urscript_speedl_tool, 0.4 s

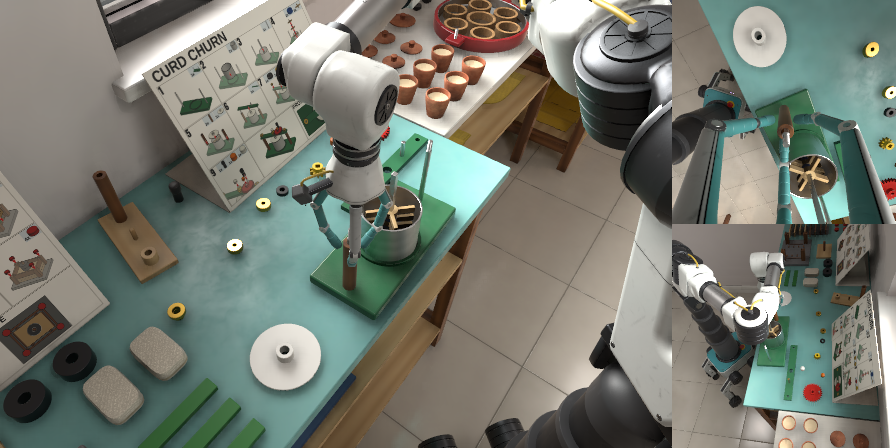R 23 628 483, -1 100 1, -3 -1 100, 32, tips 0 -22 199, 20 12 200, -19 11 199. Base. Camera 1556, 0 76 65, 100 0 0

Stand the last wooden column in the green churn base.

speedl(in_tool([0.001, 0.001, -0.067, 0.00, 0.00, 0.00]), a=5)
rq_move(206)
set_thumb([0.000, -0.003, 0.000])
set_index([0.000, 0.000, 0.000])
set_middle([0.000, 0.000, 0.000])
set_base([0.000, 0.000, 0.000])
